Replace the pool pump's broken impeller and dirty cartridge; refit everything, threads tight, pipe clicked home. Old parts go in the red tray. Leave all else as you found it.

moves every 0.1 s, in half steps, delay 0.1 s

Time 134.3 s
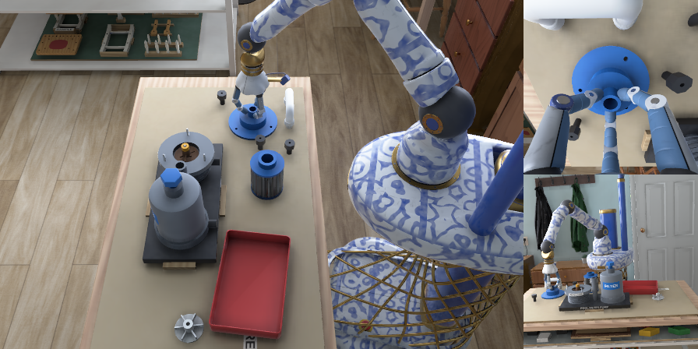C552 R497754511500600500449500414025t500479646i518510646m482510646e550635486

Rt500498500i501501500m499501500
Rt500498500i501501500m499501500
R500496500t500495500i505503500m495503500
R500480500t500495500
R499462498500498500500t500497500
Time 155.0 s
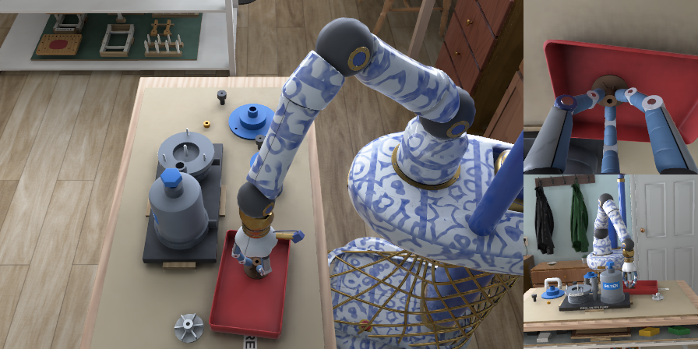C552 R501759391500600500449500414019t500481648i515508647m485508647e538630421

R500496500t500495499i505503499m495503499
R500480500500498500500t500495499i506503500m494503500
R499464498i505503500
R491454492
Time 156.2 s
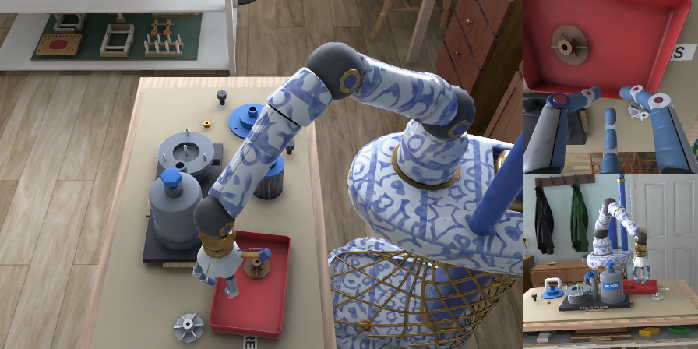C552 R481748372501600500449501414032t500476646i521512646m479512647e534638415

R439500442
R445500448
R454504456
R464508468
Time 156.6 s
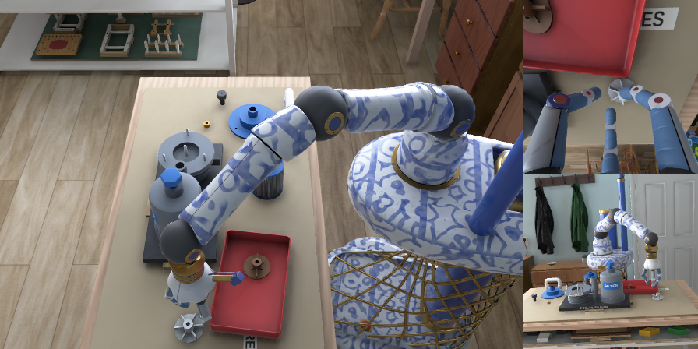C552 R468749359501600501449501414032t500476646i521512646m479512647e528654406

R475512476
R488508489
hold
hold
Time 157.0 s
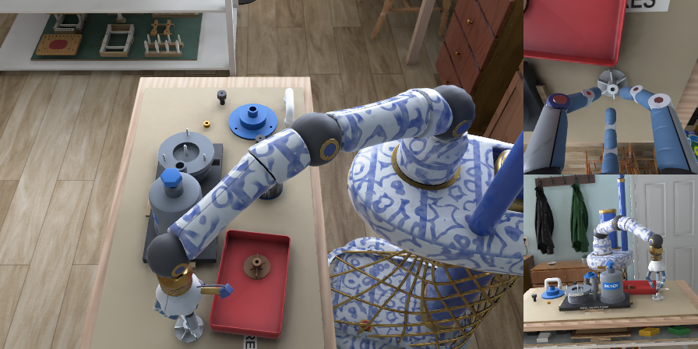C552 R464751355500600500449500414032t500476646i521512646m479512647e527665401

hold
hold
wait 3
R499520496
R499540492
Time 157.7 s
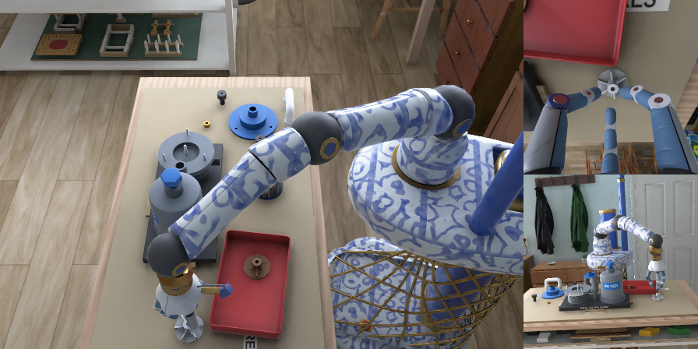C552 R464751355500600500449500414032t500476646i521512646m479512647e527664402

R500546494
R499538498
R500522500
hold
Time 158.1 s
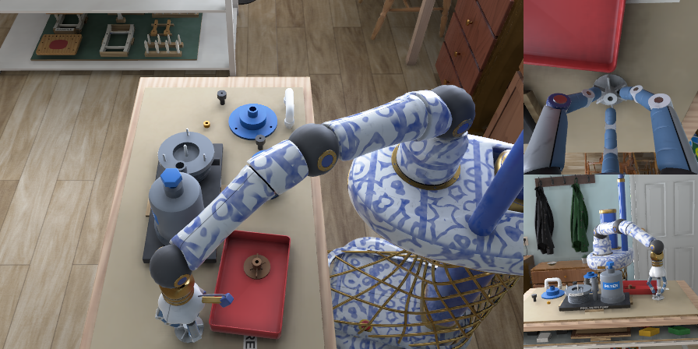C552 R464759354500600500449500414032t500476646i521512646m479512647e526671400

hold
hold
Rt500504500i496498500m504498500
hold
Rt500505500i496498500m504498500
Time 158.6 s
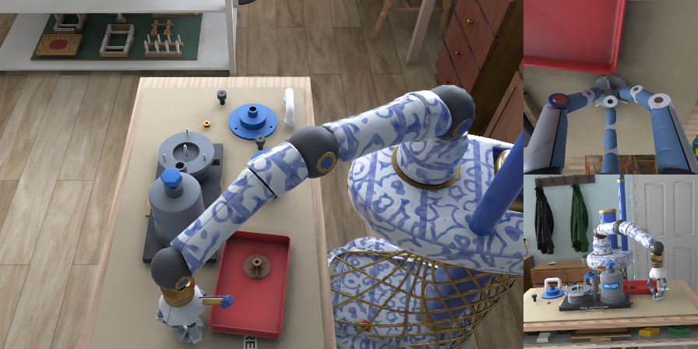C552 R464760354500600500449500414031t500476646i520511646m479512647e526671400

Rt500505500i496498500m504498500
Rt500505500i496498500m504498500
Rt500505500i496498500m504498500
Rt500502500i496498500m504497500
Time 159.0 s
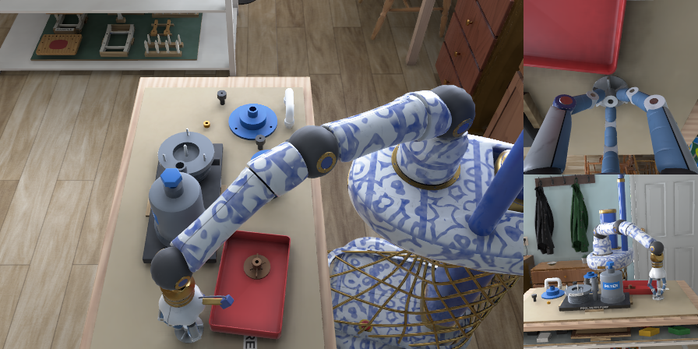C552 R464760354500600500449500414020t500483647i516509646m484509647e526671400

R500496500t500502499i497499499m503498499
R500478500t500506497i492496496m508495496
R501456502t500510495i488493493m513493492
R506434513t500511495i487492492m514492492
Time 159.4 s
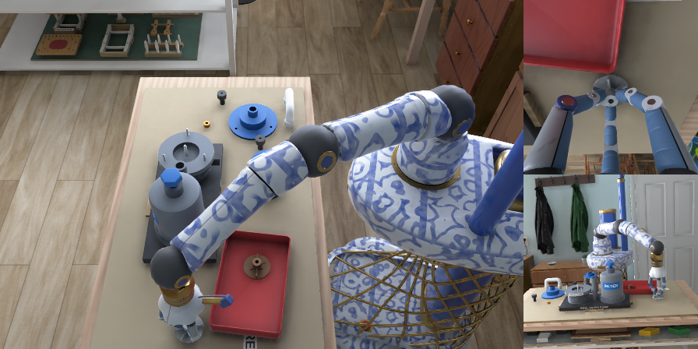C552 R464758354500600500449500414017t500484647i514508647m486508647e526670400

R512424525
R521426546
R529434564
R536442577
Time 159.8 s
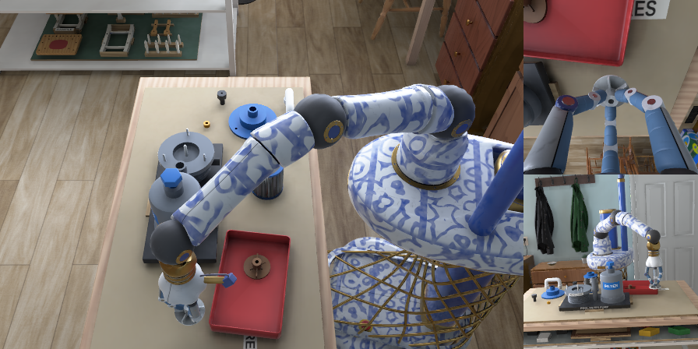C552 R466743360499600500449500414015t500485646i514508646m486508646e529654406

R537448582
R536448585
R532446586
R525444589
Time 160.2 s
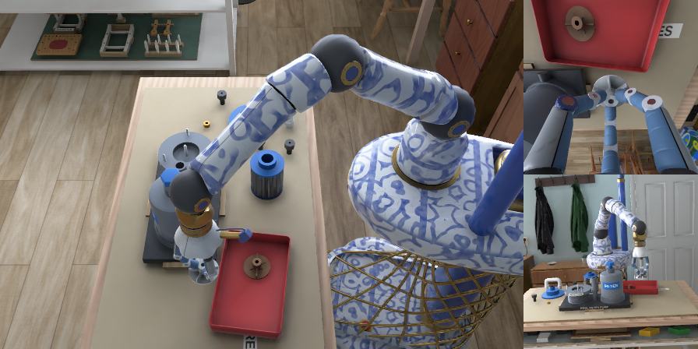C552 R474731377499600500449499414015t500485646i514508646m486508646e536633419

R518444589
R514444588
R510444589
R505448593
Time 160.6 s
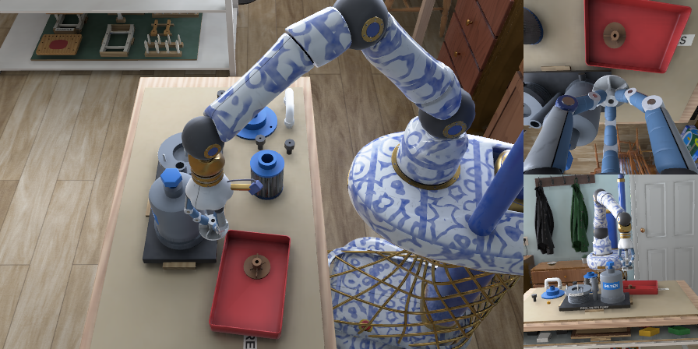C552 R478719397499600500449499414015t500485646i514508646m486508646e544621431

R499456595
R488468599
R478486600
R467504599m513494493
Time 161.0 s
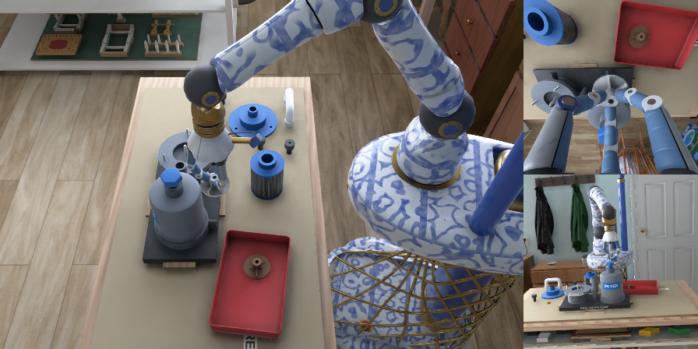C552 R477709418500600500449499414015t500485646i514508646m486508646e550616440

R460516597
R456524592
R453530589
R453534587
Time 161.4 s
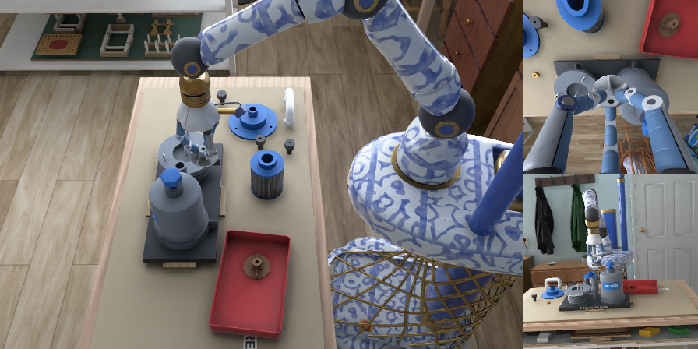C552 R469712439500600499449500414015t500485646i514508646m487508646e545621448

R453536583
R454546572
R460552557
R472548537
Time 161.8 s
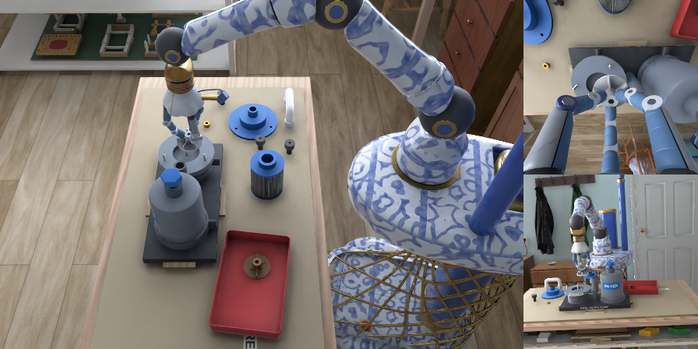C552 R458721457501600499449500414015t500485646i514508646m487508646e536632456

R485540518
R494522506
hold
hold
